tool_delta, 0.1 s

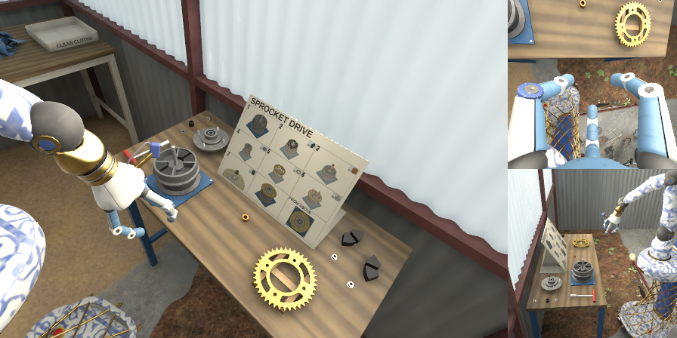R -170 501 337, 36 93 8, 29 -3 -96, 62, tips 0 -39 147, 34 19 147, -33 19 147. Base. Camera 756, 5 72 69, 100 -7 0

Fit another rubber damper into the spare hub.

R500500500t500500500i500500500m500501500 B502498502
